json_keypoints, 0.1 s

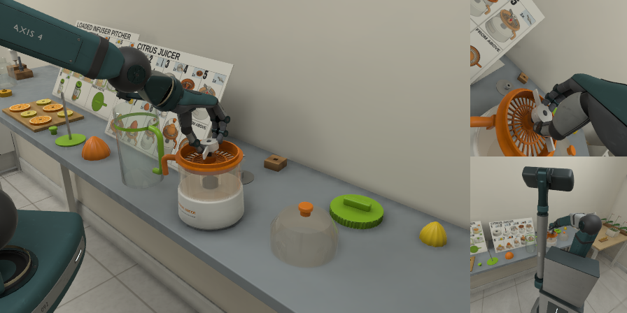R 386 281 1024, 24 9 -97, 68 70 23, 29, tips 15 23 124, 24 67 125, 7 66 124. Base. Camera 516 -548 1398, -8 89 -44, 100 9 -1
{"arm": {"points": [357.5, 269.9, 1139.9, 369.2, 263.6, 1018.2, 402.4, 297.5, 1029.4], "thumb": [15.4, 22.5, 124.4], "index": [23.5, 67.0, 125.1], "middle": [6.7, 65.6, 124.3]}, "base": [0.0, 0.0, 0.000]}

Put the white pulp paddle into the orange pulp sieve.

{"arm": {"points": [360.1, 269.1, 1132.1, 374.6, 269.5, 1011.8, 398.4, 292.3, 1019.5], "thumb": [15.4, 34.5, 122.4], "index": [22.5, 62.9, 124.1], "middle": [6.7, 61.4, 123.3]}}
